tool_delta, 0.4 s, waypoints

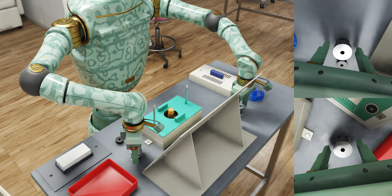R -58 708 668, 1 100 1, -1 1 -100, 62. L 368 708 909, 0 100 0, -71 0 -70, 62. Base. Camera 1536, -2 58 81, 100 3 0

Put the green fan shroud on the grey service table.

R500500499500500500500 L494504473500501508500 B500500500
